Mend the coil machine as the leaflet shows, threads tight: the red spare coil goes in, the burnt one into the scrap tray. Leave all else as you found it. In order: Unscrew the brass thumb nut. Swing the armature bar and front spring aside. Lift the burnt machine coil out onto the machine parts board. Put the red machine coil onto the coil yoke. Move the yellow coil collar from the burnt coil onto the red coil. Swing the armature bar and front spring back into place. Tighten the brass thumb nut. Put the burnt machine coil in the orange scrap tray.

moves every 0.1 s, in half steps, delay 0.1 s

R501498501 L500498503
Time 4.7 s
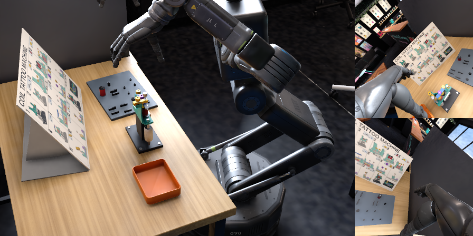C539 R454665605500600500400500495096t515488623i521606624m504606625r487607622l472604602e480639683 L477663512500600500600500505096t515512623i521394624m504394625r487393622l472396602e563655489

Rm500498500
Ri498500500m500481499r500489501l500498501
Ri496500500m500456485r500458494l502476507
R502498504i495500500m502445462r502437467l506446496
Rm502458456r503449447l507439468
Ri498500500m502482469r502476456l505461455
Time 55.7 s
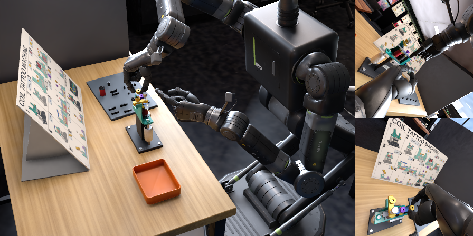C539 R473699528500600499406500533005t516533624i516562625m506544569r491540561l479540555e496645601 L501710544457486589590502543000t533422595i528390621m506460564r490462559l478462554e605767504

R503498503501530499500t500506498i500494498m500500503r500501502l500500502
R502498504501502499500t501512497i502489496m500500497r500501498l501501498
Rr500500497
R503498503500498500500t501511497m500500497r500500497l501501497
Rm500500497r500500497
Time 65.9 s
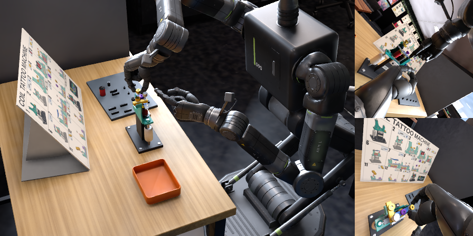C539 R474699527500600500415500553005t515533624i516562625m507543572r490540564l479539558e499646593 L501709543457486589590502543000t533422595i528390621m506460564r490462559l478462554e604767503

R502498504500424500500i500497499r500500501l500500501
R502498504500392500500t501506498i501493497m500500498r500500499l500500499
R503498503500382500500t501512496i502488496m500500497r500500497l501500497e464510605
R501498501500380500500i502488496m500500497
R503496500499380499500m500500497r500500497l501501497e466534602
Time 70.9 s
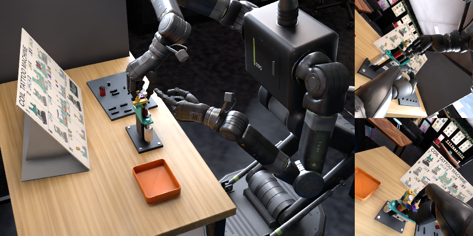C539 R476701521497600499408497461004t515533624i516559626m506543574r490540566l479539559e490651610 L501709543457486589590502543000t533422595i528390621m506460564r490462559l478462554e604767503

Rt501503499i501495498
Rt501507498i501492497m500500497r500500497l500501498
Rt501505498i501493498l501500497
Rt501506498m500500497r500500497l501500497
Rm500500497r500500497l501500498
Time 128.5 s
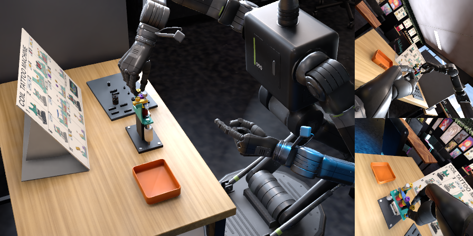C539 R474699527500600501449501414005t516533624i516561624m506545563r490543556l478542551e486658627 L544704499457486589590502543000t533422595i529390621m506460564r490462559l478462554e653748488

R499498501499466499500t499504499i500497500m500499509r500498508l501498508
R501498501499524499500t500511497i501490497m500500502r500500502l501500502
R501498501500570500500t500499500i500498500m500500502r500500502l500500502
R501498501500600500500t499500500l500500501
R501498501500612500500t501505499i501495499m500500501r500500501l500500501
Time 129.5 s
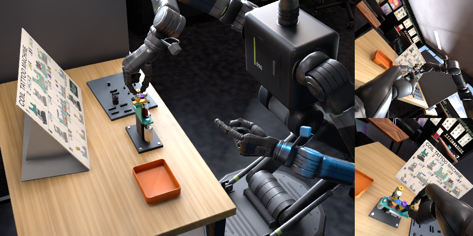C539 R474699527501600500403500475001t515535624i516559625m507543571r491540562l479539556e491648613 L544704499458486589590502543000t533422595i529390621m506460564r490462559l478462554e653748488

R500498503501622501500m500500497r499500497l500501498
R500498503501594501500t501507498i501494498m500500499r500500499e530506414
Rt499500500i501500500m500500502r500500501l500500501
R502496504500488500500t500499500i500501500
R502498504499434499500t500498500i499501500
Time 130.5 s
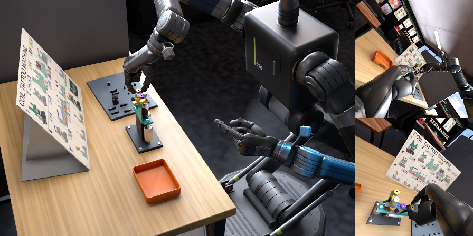C539 R474699527500600501402500482005t514533624i516562625m507543570r491540562l479539555e492647611 L544704499457487589590502543000t533422595i529390621m506460564r490462559l478462554e653748488

R500498503499380499500e471554579 L500498503
R499498501497382500500m500500501r500500501l500500501
R499498501497386500500
R499500501497406500500t501503500i500496500m499500504r500500504l500500504
Rt501504499i500496499
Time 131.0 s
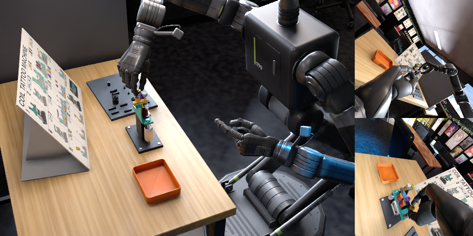C539 R474699527500600501467501406005t514533624i516561625m507543571r491540562l478539556e484663628 L544704499457487589590502543000t533422595i529390621m506460564r490462559l478462554e653747489

Rt501500500i500499500
Rt500502499i500497499
Rt500508498i501492498m500500498r499500499l500500499
R500498503500502500500t501513496i502487495m500500497r500500497l501500497
Rt501513496i502486495m500500497
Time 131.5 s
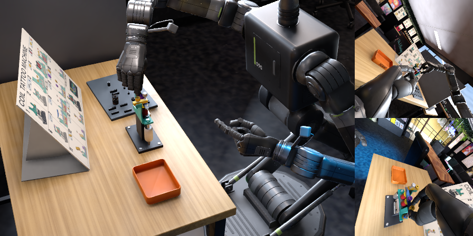C539 R474699527500600500480500402002t515534624i516559625m506543573r490540565l478539559e484665628 L544704499457486589590502543000t533422595i529390621m506460564r490462559l478462554e653747488

Rm500500497r500500497l501501497
Rm500500497r500500497l501500498
Ri502488496m500500497l500500498
Rm500500497r500500497l500500498
R502496504
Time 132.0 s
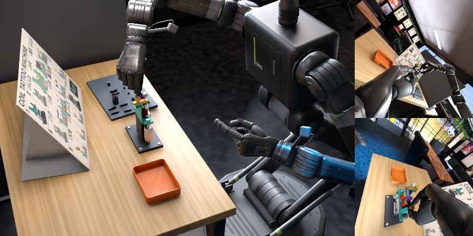C539 R474699527500600500480500402001t515535624i516558625m506544568r490540561l479540555e484665628 L544704499457486589590502543000t533422595i529390621m506460564r490462559l478462554e653747488

Rt502513496m500500497r500501497l500501498
hold
Ri502487495m500500497l500501498
Rr499501499
R501498501500502500500
R501498501500532500500t501512496m500501499r499501499l500501499
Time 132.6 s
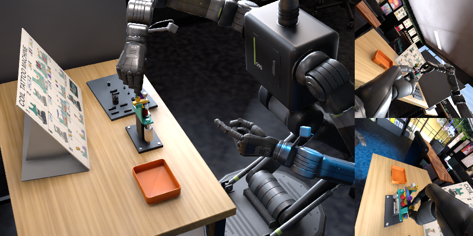C539 R474699527500600500479500402001t515535624i516558625m506544564r490542557l478541552e484664628 L544704499457486589590502543000t533422595i529390621m506460564r490462559l478462554e653747488

R503496503500570500500e515452495
R503496503500600500500
R503496503500612500500
R500498503500618500500e531434433
R500498503501620501500
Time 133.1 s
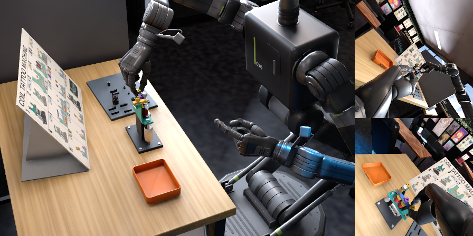C539 R474699527501600500424501435001t514536624i516558625m506545563r490542556l478542551e487655625 L544704499457486589590502543000t533422595i529390621m506460564r490462559l478462554e653747489

R502496504501620501500
R503496503501622501500e539468392
R502496504501620501500
R502498504501620501500t503511496r500501499
R503496503501590501500t502506498i501494498r500501500e530506417
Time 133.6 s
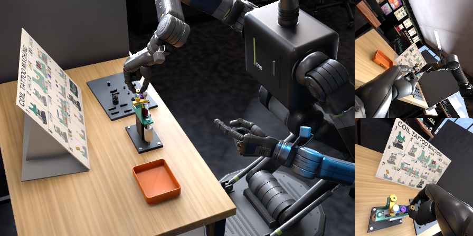C539 R473699527500600499404500526001t514535624i516558625m506545563r490542556l478542551e495645603 L544704499458486589590502543000t533422595i529390621m506460564r490462559l478462554e653748488

Rt499500500i500501500r500499500
R503496503501482499500t499499500i500501500r500499500
R502498504501428499500t500498500i500501500
R502498504499394499500t500497500i500501500e469494593
R502498504499382499500t500498500
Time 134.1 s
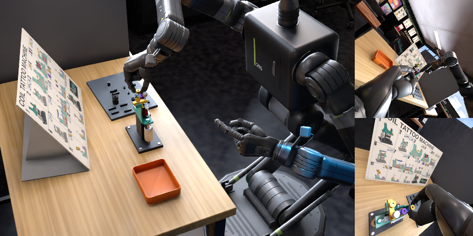C539 R474699527500600501404500528005t514534624i516561626m506545563r490541556l478542551e497646597 L544704499458486590590502543000t533422595i529390621m506460564r490462559l478462554e653748488

R502498504499380501500i500500499
R501498501499380501500e465536601
R501498501499382499500
R501498501499384499500
R500498503499386499500
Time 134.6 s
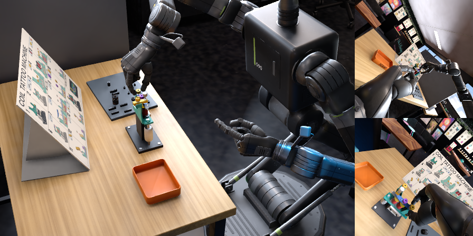C539 R474699527500600501423501437006t514532624i516562625m506545563r490541556l478542551e489651621 L544704499457486589590502543000t533422595i529390621m506460564r490462559l478462554e653748488

R497498503497390500500e477562534
R497498503497408500500t501502501i500498501m500499511r500499510l501497509
Rt501503501i500497501
R501500501499498499500i500496500
R501498501500552500500t501503499l500500502
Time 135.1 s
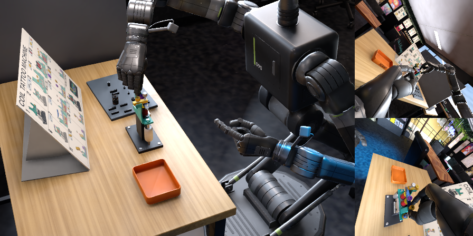C539 R474699527500600500478500402003t515534625i516560626m506544574r490540565l479539559e484663628 L544704499457487589590502543000t533422595i529390621m506460564r490462559l478462554e653748488

R501498501500588500500t501508497i501492497m500500498r500500498l500501498
R501498501500608500500t501512496i502488496m500500497r500500497l501500497e525432466
R501498501500616500500t501511496i502488495m500500497l501500497
R501498501500620500500t502511496i502488495m500500497r500500497l501501497e535434423
R501498501500622500500t502513496i502487495m500500497r500500497l501500497
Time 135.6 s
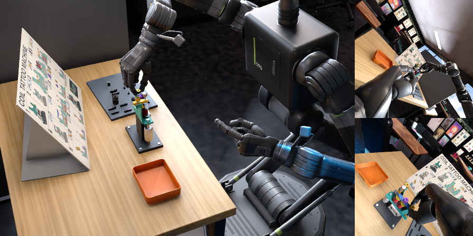C539 R474699527501600500419501442000t514536624i516559625m506544571r490540563l479539557e488653623 L544704499458486589590502543000t533422595i529390621m506460564r490462559l478462554e653748488

R500496503500622500500m500500497l500500498
R500496503501620501500m500500497r500501497l500500498e539476392
R500496503501620501500
R502496504501608501500t502509497i502491497r500500499
R503498503500566500500t500503499i500498499m500500501r500499501l500500501
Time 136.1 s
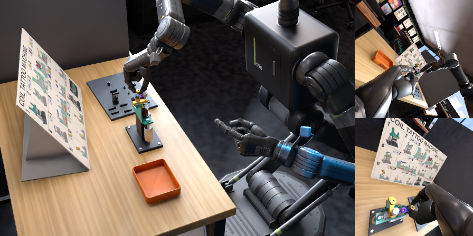C539 R473699527500600500407500536001t514536624i516559625m506544567r490541559l479540553e497645600 L544704499457486589590502543000t533422595i529390621m506460564r490462559l478462554e653748488

R502498504500514500500t500499500i500501500
R502498504500454500500i499501500r500500501e492488536
R502496504500410500500t500498500i499501500
R502496504500386500500i500501500
R502498504500380500500e462518604
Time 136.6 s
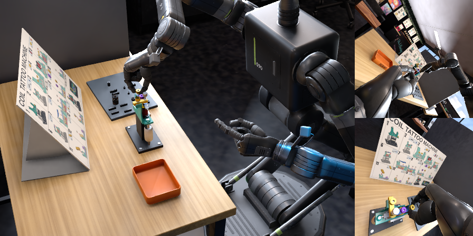C539 R474699527500600500402500519004t514534624i515561625m506544568r490540560l478540554e497644600 L544704499458486590590502543000t533422595i529390621m506460564r490462559l478462554e653747488

R501500501500380500500
R501498501499380499500e466542596
R501498501499382499500
R500496503497384500500
R500498503497386500500e475562548
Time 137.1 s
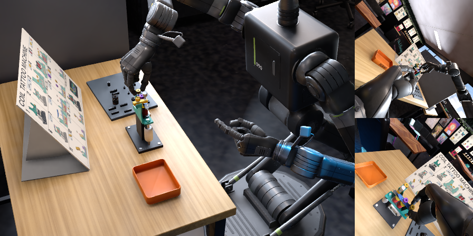C539 R474699528500600501435501424005t514533624i516562625m506544568r490540560l478540554e487655625 L544704499457486589590502543000t533422595i529390621m506460564r490462559l478462554e653748488

R499498501497392500500t501500500i499501500m500499506r500500506l500499505
R500498500497426500500t501501500i500499500e482556505
R500498500t501505499i500494499m500500503r500500503l501500503
R500498503499496499500t502510497i502489497m500500497r500501498l501501498
R500498503t501511497i501490497r500500497
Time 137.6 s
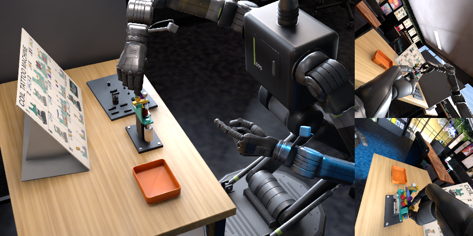C539 R474699527500600500481500402003t515534624i516560625m507544573r490540565l479539559e483665628 L544704499457487589590502543000t533422595i529390621m506460564r490462559l478462554e653748488

Rm500500497r500500497
Rt501510497i502490497m500500497r500500497l500500498
Rt501511497m500500497l500500498
R500498503500514500500i502489496m500500497r500500497l500500498
R500498503500550500500t500512496i501489496m500500497l500501498
R501498501500586500500t501512496m500500497r500501497l500501498e519442488
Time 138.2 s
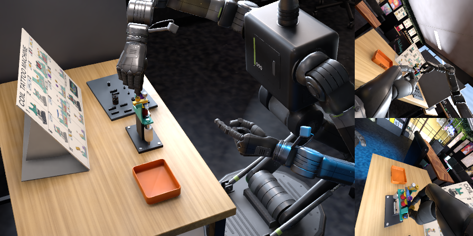C539 R474699527500600500477500403001t515536624i517559625m507544567r490541560l479540555e484665628 L544704499457486589590502543000t533422595i529390621m506460564r490462559l478462554e653748488

R501498501500608500500m500500497l500501498
R501498501500616500500i502488496m500501498l500501498
R499498501500620500500t503512496r499501498
R500498503500622500500e534448406
R500498503501620501500
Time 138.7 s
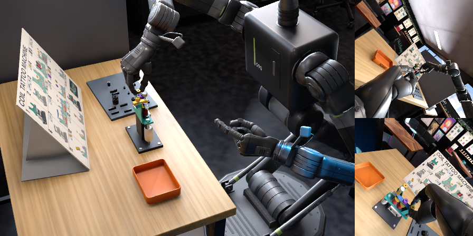C539 R474699527501600500413501450001t514536624i516559625m507545563r490542557l478541551e489651619 L544704499457486589590502543000t533422595i529390621m506460564r490462559l478462554e653748488

R500498503501620501500
R500498503500620500500t502508498i501492498m500500499r500501499e538492391
R500498503500610500500t501504499i500496499r500501500
R503498503500568500500t500501500i500499500m499500500r500501500
R503500503501514501500t500500499i500501500m500500501r500499500
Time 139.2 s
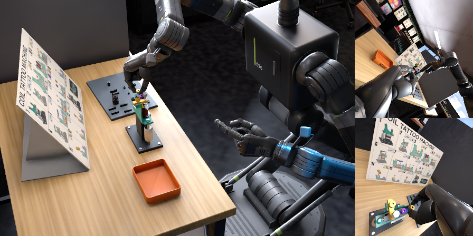C539 R473699527500600499410500544002t515535624i516559625m507545563r490543556l478542551e497646596 L544704499458486589590502543000t533422595i529390621m506460564r490462559l478462554e653748488

R502498504500452500500t500499500
R502498504500410500500t500498500i500501500e477490576
R502498504500386500500i500501499
R500498503500380500500
R501498501499380499500e465528604
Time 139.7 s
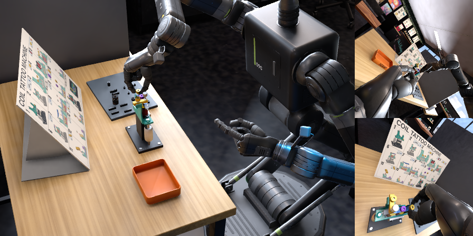C539 R474699528500600500400500509005t515533624i516562625m507545563r490542556l478542551e494646605 L544704499458486590590502543000t533422595i529390621m506460564r490462559l478462554e653748488

R501498501499380499500
R501496501497380500500t500498500i500500501m500501503r500499502l500499504
R500498503497380500500
R497498503497384500500m500500502l501499504e475566545
R497498503497392500500t501501500i500498500m499498509r500499508l501498506
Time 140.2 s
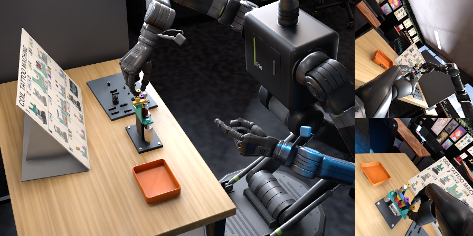C539 R474699527500600501436501423007t515532624i516563625m507545566r490541558l478541554e486656625 L544704499457486589590502543000t533422595i529390621m506460564r490462559l478462554e653748488

R499498501497428500500
R500498500499476499500t501506499i501494498m500499505r500500505l500499502
R501498501500534500500t500503501i500497500m500500502r500501502l500500501
R501498501500576500500t500502499i500496499e517448491
R503498503500602500500t501506498i501493498m500500498r500501499l501501498
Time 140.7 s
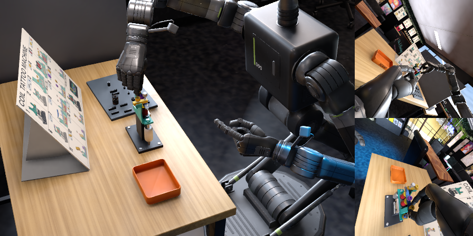C539 R474699527500600501473501404003t515534624i516560625m506543573r490540565l478539559e484664628 L544704499457486589590502543000t533422595i529390621m506460564r490462559l478462554e653748488

R501498501500614500500t501511496i502487495m500500497r500500497
R500498503500620500500t501511496i502487495m500500497e529438432
R500496503499622501500i502486495m500500497r500500497l501500497
R500496503501622501500t502511497i502487496m500500497r500500497e538452405
R500496503501620501500m500500497
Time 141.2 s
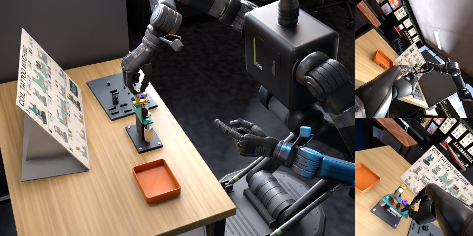C539 R474699527501600500404500471000t515536623i516558625m506544570r490541562l479540556e492647612 L544704499457486589590502543000t533422595i529390621m506460564r490462559l478462554e653748488

R502496504501620501500m500500497r500500497l500500498
R502498504500618500500t502510497i501489496e538500394
R503498503500586500500t501505498i501495498m500500499r500500499
R503498503500536500500t499500500i500501500m500500502r500500502l500500501
R502498504500474500500t499499500r500500502
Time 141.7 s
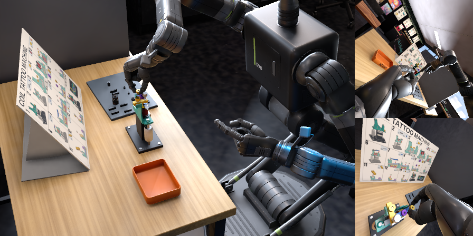C539 R473699527500600500415500553001t515535624i516559625m506544567r490540559l479540554e499646593 L544704499457486589590501543000t533422595i529390621m506460564r490462559l478462554e653748488

R502498504500424500500t500498500i500501500
R502498504500392500500t500498500i500501500e469496593
R503498503500380500500t500498500
R501496501500380500500
R501498501499380499500e465538601
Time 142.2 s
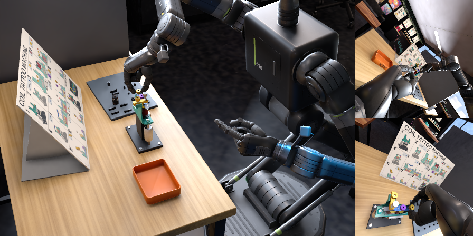C539 R474699528500600501401500488005t515533624i516562626m506544569r491540561l479540555e492647612 L544704499457487590590502543000t533422595i529390621m506460564r490462559l478462554e653748488

R499498501497380500500
R500498503497380500500i500499499
R500498503497382500500
R499498501497386500500e476564529
R499498501497412500500t500503500i498502500m500500505r500500505l500499505
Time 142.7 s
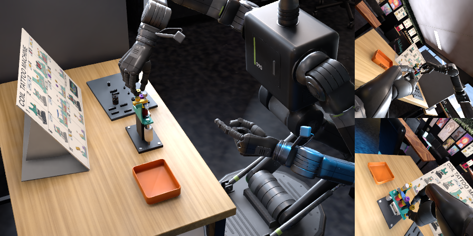C539 R474699528500600501446501416006t515532624i516562625m507544569r491540561l479540555e486658626 L544704499457486589590502543000t533422595i529390621m506460564r490462559l478462554e653748488

Ri499498500l500499504
R501496501499490499500t501507498i500493498m500500501r499500502l500500502
Rt501511496i502487496m500500497r500500497l501501497
Rt501509497i501491497r500500497l501501497
Rt501509497i502491497m500500497r500500497
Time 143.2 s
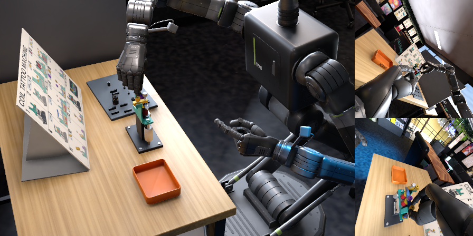C539 R474699527500600500480500402002t515535623i516559624m507544572r490540564l479539558e484664628 L544704499457486589590502543000t533422595i529390621m506460564r490462559l478462554e653748488

Rm500500497r500500497l500500498
R500498503500506500500m500500497l500500498
R500498503500540500500t501507498i501493498m500500497r500500497l500500498
R500498503500578500500t500503499i499497499m500500497r500501497l500501498
R501496501500604500500r500501498e524432476
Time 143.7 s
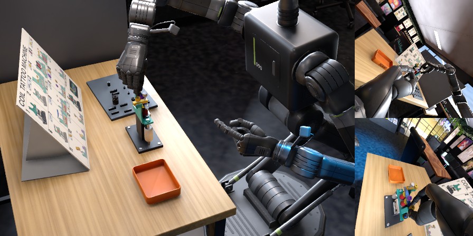C539 R474699527501600500458501409001t515535623i516559625m507544566r490540558l479540553e485660628 L544704499457486589590502543000t533422595i529390621m506460564r490462559l478462554e653748488

R501498501500614500500t501504499i500495499m500501498r499501499l500501499
R501496501500618500500t502506498i501494498r499501499l500501499
R500498503501620501500t502508498i501492498m500501498e534446412
R500498503501622501500t502509498i501491497r500501499
R500498503501620501500t502510497i502489496r500501499e540468393
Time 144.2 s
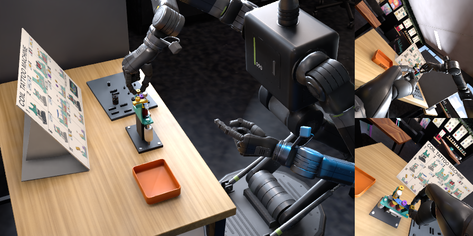C539 R474699527501600500404501472002t515536623i516559625m507545563r490542557l478541552e490649616 L544704499457486589590502543000t533422595i529390621m506460564r490462559l478462554e653748488

R500498503500620500500t502509497i502491497l500500499
R500498503500618500500t501508498i501492498r500501499
R503498503500582500500t501503499i500497499
R503498503501534501500t500501500i499501500r500499500l500500501
R502498504500468500500t500499500i500501500r500499501e495490523
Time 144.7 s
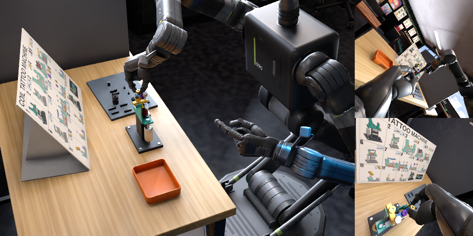C539 R474699527500600500415500553002t515536623i516560625m507545563r490543556l478542551e498646594 L544704499457486589590502543000t533422595i529390621m506460564r490462559l478462554e653748488

R502498504500420500500t500498500
R502498504500390500500t500499500
R500498503500382500500e465510604
R500498503500380500500
R501498501499380499500
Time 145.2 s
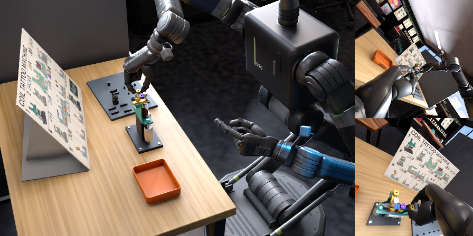C539 R474699528500600501401500486004t515534624i516561625m507545563r490542557l478542552e494646608 L544704499457487590590502543000t533422595i529390621m506460564r490462559l478462554e653747488

R501498501499380499500e467550589
R501498501497382500500
R500496503497388500500i500499499
R499498501497392500500
R499498501499416499500t500499500i499500500m499499511r500499509l501497508
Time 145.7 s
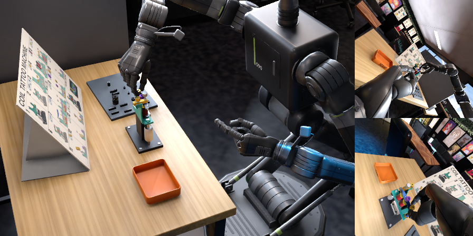C539 R474699528500600501454501411004t515534624i516561625m507545563r490542557l478542552e486657627 L544704499457486589590502543000t533422595i529390621m506460564r490462559l478462554e653748488

R499498501t501504499i501495499r500499508l501498507
R500498503499510499500t501510497i501490497m500499505r500500504l501499503
R501498501500560500500t501511497i502490497m500500497r500500497l501501497
R503498503500594500500t500508498i501493498m500500497r500500497l501501497
R501498501500610500500t501508498i502492498m500500497r500500497l501501498
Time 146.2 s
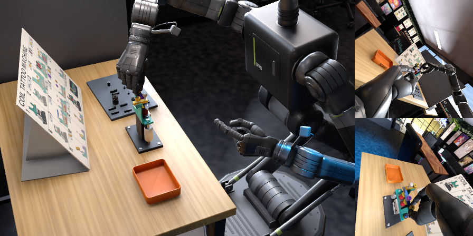C539 R474699527500600501458501409001t515535623i516559624m506544569r490541562l479540556e484662628 L544704499457486590590502543000t533422595i529390621m506460564r490462559l478462554e653748488

R501498501499618501500t502509497i501490497m500500497r500500497l500501498
R501498501501622501500t503510497i501488496e532440421
R500498503501620501500i501489496m500500497r500501497l500500498
R500498503501620501500m500500497l500501498
R500498503501620501500r500501498e539478392
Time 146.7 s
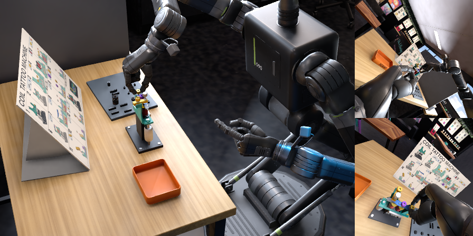C539 R474699527501600500402501482000t514536623i516559625m506544565r490541558l479541553e491649614 L544704499457486589590502543000t533422595i529390621m506460564r490462559l478462554e653748488

R500498503501620501500
R503496503501602501500t502507498i501494498m500501499
R503498503500558500500t500501500i500499500m500500501r500500501
R502498504501502499500t500499500i500501500l500499501
R502498504501442499500t500498500i500501500e487490547
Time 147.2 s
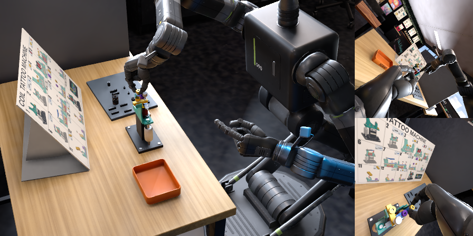C539 R473699527500600500415500553002t514535624i516560625m507544564r490542557l478542552e498647593 L544704499457486589590502543000t533422595i529390621m506460564r490462559l478462554e653748488

R502498504500404500500
R502498504500384500500
R500498503499380499500e464518605
R501498501499380499500i500499499
R501496501497380500500
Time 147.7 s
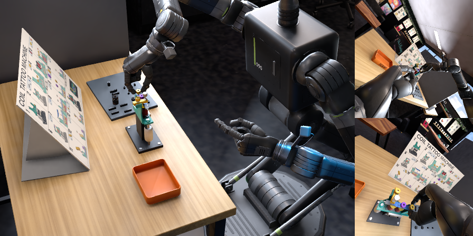C539 R474699528501600501403501476004t514534624i516561625m507544565r490542558l478541553e492648610 L544704499457487589590502543000t533422595i529390621m506460564r490462559l478462554e653748488

R501498501497380500500e470556581
R500498503497382500500
R500498503497386500500
R499498501497400500500t501501501i499504501m500500510r500498508l501498507
R499498501499440499500t501501500i500501500m500500509
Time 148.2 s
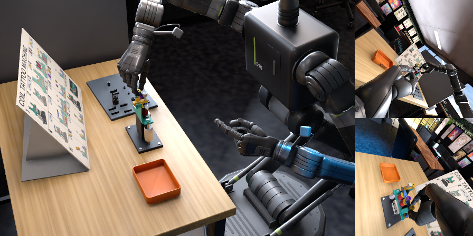C539 R474699527500600500471500404004t515534624i516562624m507543567r490541559l478540554e484663628 L544704499457487589590502543000t533422595i529390621m506460564r490462559l478462554e653748488

R499498501499478499500t501507498i500495499m500500505r500500505l501499504
Rt501512496i502488497m500500497r500501498l500501498
Rt501512496m500500497r500500497l501500497
R501498501500502500500t501512496i502491497m500500497r500500497l501500497
Rt500510497i500493498m500500497r500500497l501501498
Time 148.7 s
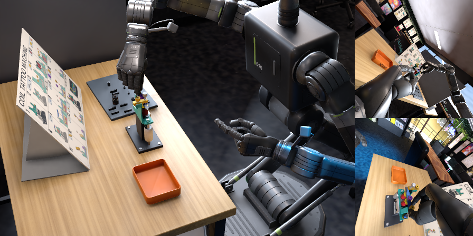C539 R474699528500600500480500402000t516536623i517559624m507543570r490540562l479539556e483665628 L544704499457486590590502543000t533422595i529390621m506460564r490462559l478462554e653748488

Rt500505499i500498500l500500498
Rt500504499i500499500m500500497r500500497l500500498
R499498501t500504499r499501498l500501498
R499498501500508500500t500505499i500497499m500501498l500501499
R500500500500542500500e511466502
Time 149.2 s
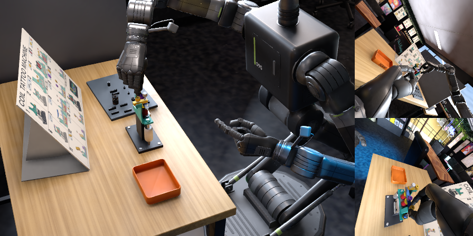C539 R474699528500600500478500402002t516535624i516560625m507544566r490541558l479541553e483665628 L544704499457486589590502543000t533422595i529390621m506460564r490462559l478462554e653748488

R501500501500580500500r500501499
R501498501500606500500
R501498501500616500500t501507498i500496499
R500498500500620500500t502507498i501493498m500500499r500501499l500501499e529440426
R500498500500620500500t502508498i501492498
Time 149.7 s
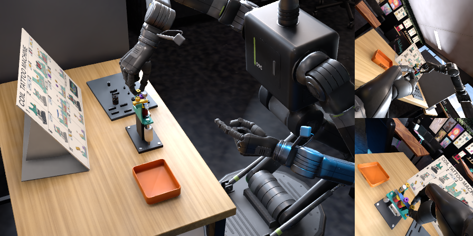C539 R474699527501600500415501447001t514536624i516560625m507544565r490542558l479541553e489651620 L544704499457486589590502543000t533422595i529390621m506460564r490462559l478462554e653748488

R499498501501622501500t503510497i502491497m500501498r500501499l500501499e538456399
R500498503501620501500t503512496i502490497r500501499l500500499
R500498503501620501500i502489496l500500499
R500500503500614500500t502510496i501492497e536502395
R500500503501578499500t501504499i500497499
